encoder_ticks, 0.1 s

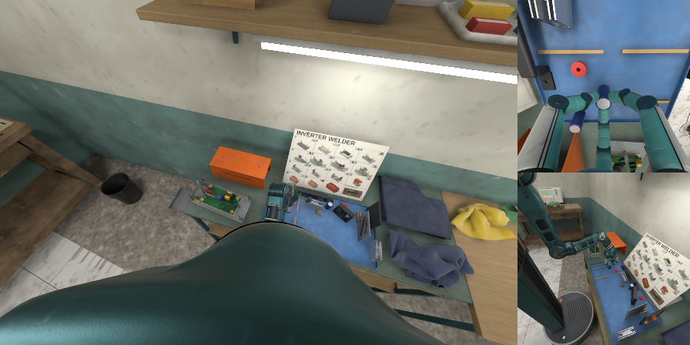R joints 1 0 105 -23 -71 -144, 434 -47 56, 0 0 -100, -81 59 0, 18, tips 0 -17 151, 14 8 151, -15 9 151. Torso joints 782. Base. Camera 98 13 843, 53 10 -84, 19 -98 0
2060,2047,3237,1787,1237,412,18,0,-17,151,14,8,151,-15,9,151,782,0,0,2048

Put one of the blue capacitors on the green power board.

2058,2060,3316,1795,1151,377,23,0,12,132,-21,-12,121,21,-12,120,782,0,0,2048
